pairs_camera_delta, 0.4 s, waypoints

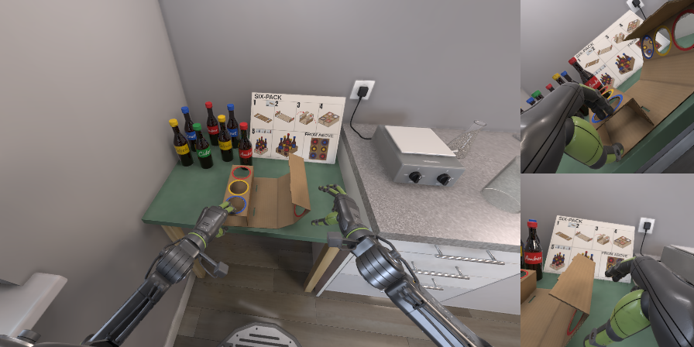R 179 97 576, -40 8 92, 33 -92 22, 92, tips 15 -6 125, 24 100 126, 7 101 125, -10 40 66, -22 39 60. L -106 155 638, 21 21 95, -31 94 -14, 44, tips 15 -17 124, 24 -76 125, 6 -76 125, -10 -40 66, -21 -39 60. Base. Head 6 45. Camera 626, 0 -71 -71

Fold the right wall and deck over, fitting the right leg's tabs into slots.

R: position x=-5 y=+5 z=+1 rotation rx=+0.6 ry=-1.2 rz=+1.3 grip=-15 thumb thumb_x=+0 thumb_y=+8 thumb_z=+0 index index_x=+0 index_y=-8 index_z=+0 middle middle_x=+0 middle_y=-9 middle_z=+0 ring ring_x=+0 ring_y=+0 ring_z=+1 little little_x=+0 little_y=+0 little_z=+0 | L: position x=-2 y=+7 z=+7 rotation rx=-1.6 ry=-0.6 rz=+0.2 grip=-15 thumb thumb_x=-1 thumb_y=-1 thumb_z=+1 index index_x=-1 index_y=+6 index_z=-1 middle middle_x=+0 middle_y=+3 middle_z=+1 little little_x=+0 little_y=+0 little_z=+0 | base forward=+0 left=+0 turn_left=+0.0
